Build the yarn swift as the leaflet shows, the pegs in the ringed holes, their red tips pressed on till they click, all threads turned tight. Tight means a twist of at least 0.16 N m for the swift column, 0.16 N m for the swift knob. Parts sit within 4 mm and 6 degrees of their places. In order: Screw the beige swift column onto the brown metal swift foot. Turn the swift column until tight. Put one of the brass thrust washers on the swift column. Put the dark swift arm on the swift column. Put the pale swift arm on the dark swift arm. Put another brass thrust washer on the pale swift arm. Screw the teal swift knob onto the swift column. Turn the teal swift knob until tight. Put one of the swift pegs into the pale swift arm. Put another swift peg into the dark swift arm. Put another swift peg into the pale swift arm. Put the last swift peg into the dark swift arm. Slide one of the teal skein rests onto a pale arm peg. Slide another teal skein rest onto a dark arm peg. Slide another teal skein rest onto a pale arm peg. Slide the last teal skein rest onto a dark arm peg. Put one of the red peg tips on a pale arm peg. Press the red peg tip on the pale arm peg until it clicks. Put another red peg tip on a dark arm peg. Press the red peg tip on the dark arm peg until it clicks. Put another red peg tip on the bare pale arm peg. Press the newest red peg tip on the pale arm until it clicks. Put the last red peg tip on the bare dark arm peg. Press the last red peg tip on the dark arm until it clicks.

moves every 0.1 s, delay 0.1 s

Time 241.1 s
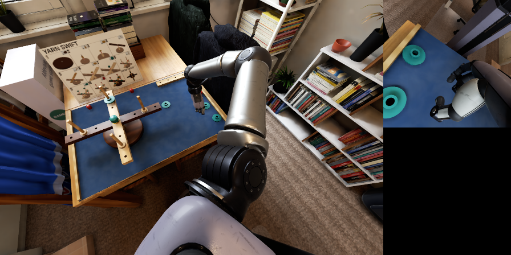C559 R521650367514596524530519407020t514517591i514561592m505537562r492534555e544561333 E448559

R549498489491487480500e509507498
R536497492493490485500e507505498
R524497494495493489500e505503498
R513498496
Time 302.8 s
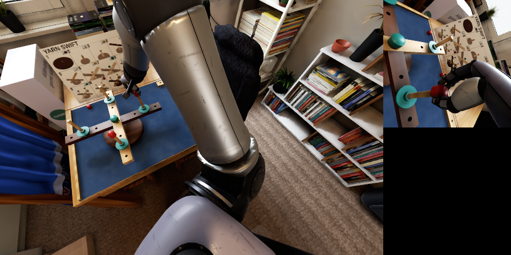C559 R442608358507599513415499553018t513522605i520552606m505553605r492536547e493515297 E448559

hold
R500501499
R500503499
R500505499
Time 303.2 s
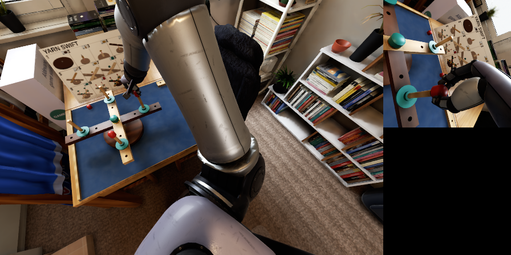C559 R442609358507599513415499553018t513522605i520552606m505553605r492536547e494516298 E448559

R500507499
R500507499
R500507499
R500504499
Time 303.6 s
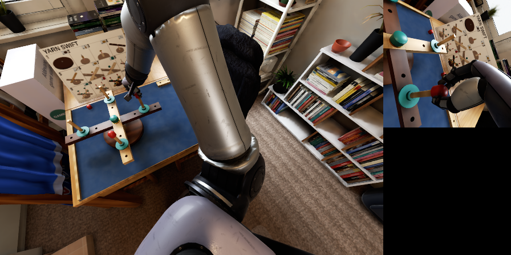C559 R443612358507599513415499553018t513522605i520552606m505553605r492536547e496517301 E448559

hold
hold
hold
Rt501505499i499496499m500499500
R500498499t500501500i500499500m500499500
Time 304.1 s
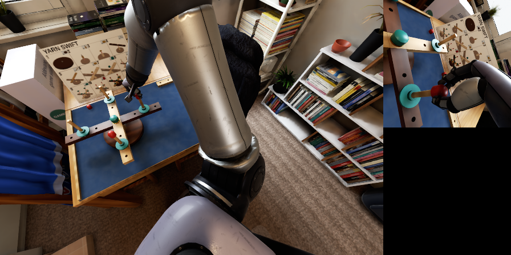C559 R443612358507599513415499553018t513522605i520552606m505553605r492536547e496517302 E448559

Rt500498500i500502500m500502500
R500496498t500497500i500503500m500503500
R501490497498500501500t500496500i500504500m500504500
R502484496496500502500t500495500i500508500m500507500r500499502
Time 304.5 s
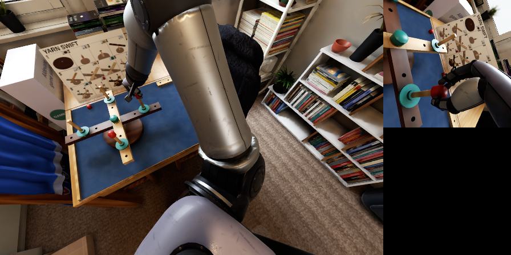C559 R443611358506599512415499553024t512519605i520555606m506556606r492536547e496516301 E448559

R502486497496500502500t500498500r500498505
R501492498t500500499i500504499r500498506
Rt500502500m500501500r500499505
Rr500500504
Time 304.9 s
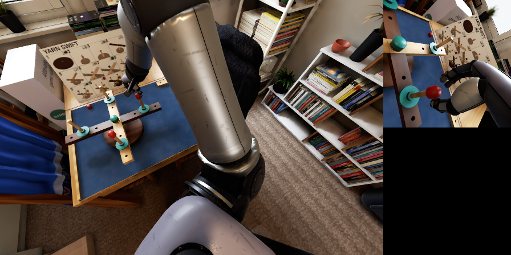C559 R443608357505600509415499553031t512517604i520560605m506561606r492534553e495515298 E448559

hold
Rt500505500i500496500m500495500r500500502
Rt500511500i500489500m500489500
Rt501511497i499496499m500495498r500500499
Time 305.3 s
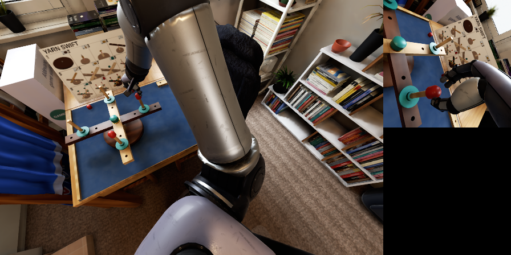C559 R443607357505600509415499553023t512522605i520557605m506557606r492534555e495515298 E448559

Rt500503500i500498500m500497500r500499500
R499500499t500502499i500498499m500498499
R499501499t501514495i499491498m499491497r500500499
R500502499t500501500i500498500m500497500r500501500
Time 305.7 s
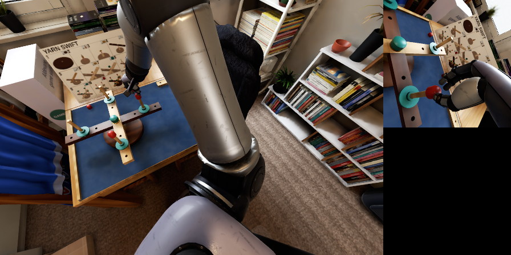C559 R443608357505600509415499553004t513533602i519549604m505549603r492534555e495515298 E448559

R501503499t500500501i500498501m500499501
R502506500t500504499i500499500m500498500
R503508500t500498502i500499501m500500501r500500501
R504510501t501508498i499496499m500496499r500500499
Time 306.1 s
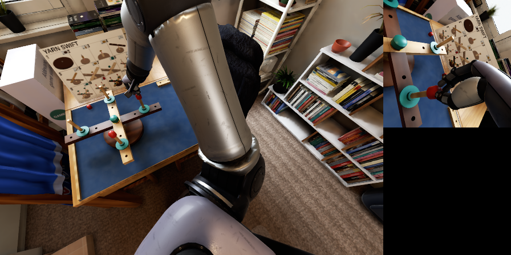C559 R444610358505600509415499553003t513533603i520549605m505548605r492534555e496516300 E448559

R503511501t501507497i499496498m500495498r500500497
R502512500t501505498i500496499m500497499
R501514499t500503499i500499500m500498499
R501516499t500502500m500498501r500500498
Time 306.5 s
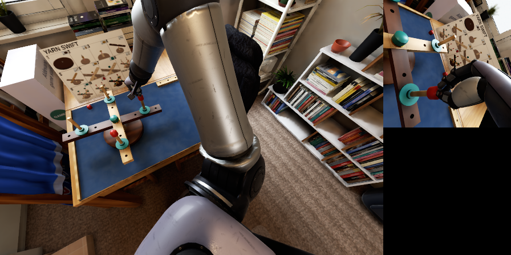C559 R444612359504599510415498553000t513534603i519546604m505546603r492534552e499517305 E448559

R500515499r500500498
R500513499r500500498
R498506499t500501500i500501500m500500501r500500498
R497497499t501500500m500501501r500501498
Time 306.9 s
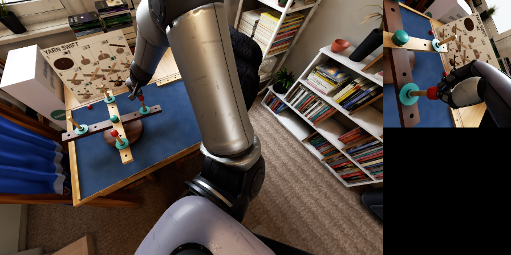C559 R444612359504599510415498553000t513534603i519546604m505546604r492534550e499517306 E448559

R495490498t500499501i501502501m500502501r500501500
R494484497t500498501r500500501e484494477
R495482497m500502501r500499502e486494478
R497484497t500498500i500501500r500499502e490495483
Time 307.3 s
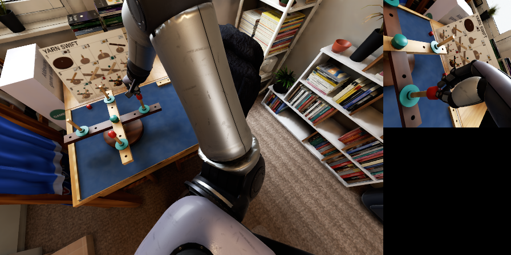C559 R443607357505600509415500553003t513533604i520548605m505547604r492535550e494515297 E448559

R499490498t500497501i500501500m500502501r500499505e495497491
Re498499496
hold
Rt500499500i500501500
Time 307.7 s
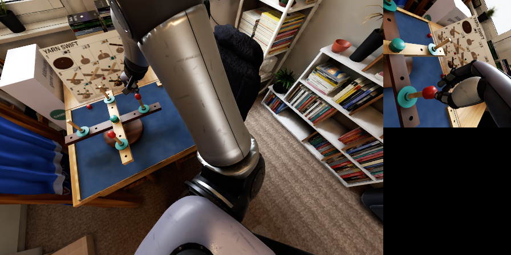C559 R443605357505600509415499553007t513530605i520549605m505549605r492534555e493514295 E448559

hold
R500495499
R500483499
R500469499
R500455499
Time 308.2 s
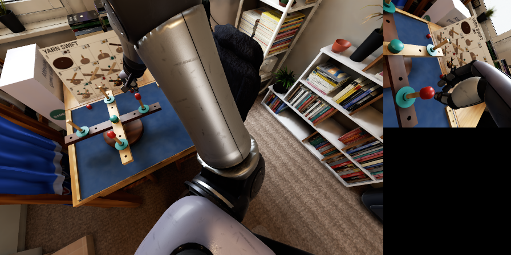C559 R443600357505600509415499553008t513529604i520550605m505549605r492534555e492513290 E448559

R499446499
R500441499
R500439499e495497472
R500438499e496498477
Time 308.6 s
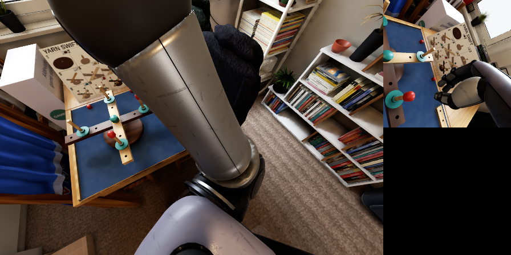C559 R443580357505600509415499553008t513529604i520550605m505549605r492534555e490511279 E448559

R500438498e498498484
R500438498e501497490
R500440499e503498496
R500444499e503499500
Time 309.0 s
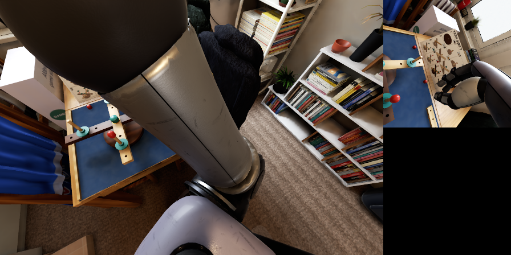C559 R443557357505599509415499553008t513529604i520550605m505549605r492534555e490510275 E448559

R500453499e503499503
R500471499
R500487499
hold
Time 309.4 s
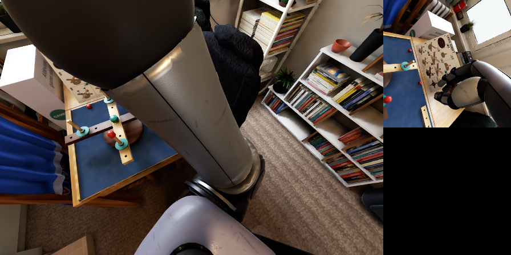C559 R443545357505600509415499553008t513529604i520550605m505549605r492534555e491510275 E448559

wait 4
R499500499
hold
hold
hold
B500500501
B502500509
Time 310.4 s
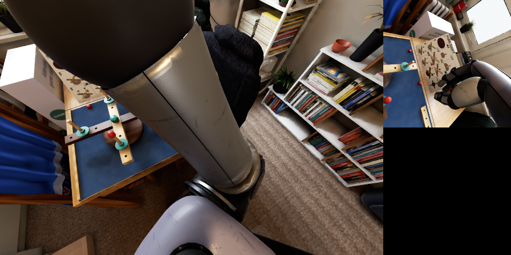C559 R443545357505600509415499553008t513529604i520550605m505549605r492534555e491510275 E448559

B506499521
B510499534
B513499546
B516499556
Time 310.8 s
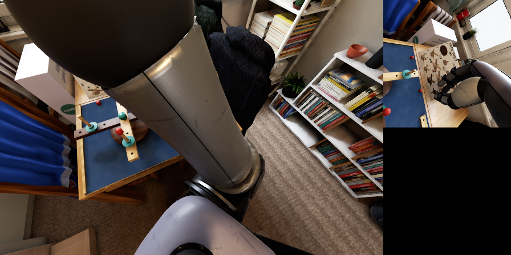C559 R443545357505600509415499553008t513529604i520550605m505549605r492534555e490510275 E448559

B518499564
B519499570
B520499573
B521499574
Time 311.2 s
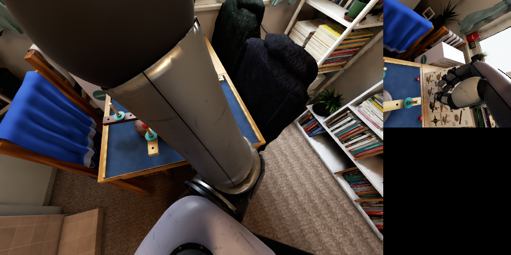C559 R443545357505600509415499553008t513529604i520550605m505549605r492534555e490510275 E448559

B521500574
B520500570
B518499564
B515499556
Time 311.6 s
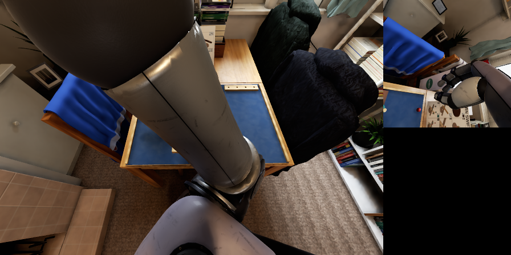C559 R443545357505599509415500553008t513529604i520550605m505549605r492534555e491510275 E448559

B512499546
B509499534
B506499521
B503500509
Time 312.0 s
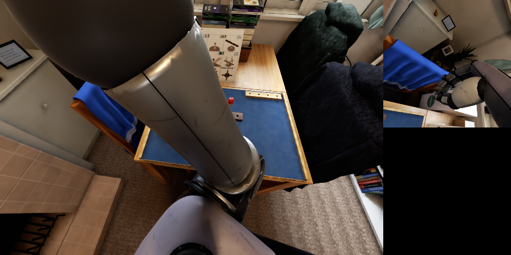C559 R443545357505599509415500553008t513529604i520550605m505549605r492534555e491510275 E448559

hold
hold
hold
hold
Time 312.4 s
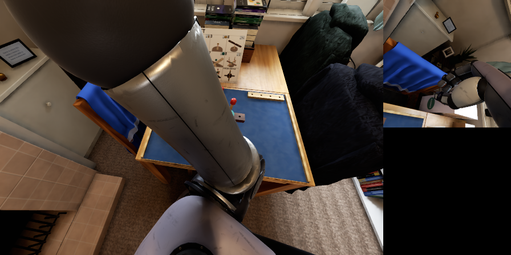C559 R443545357505600509415499553008t513529604i520550605m505549605r492534555e491510275 E448559

hold
R500501499
R500507499e500508500
R500516499e500517500
R499525499e500524500
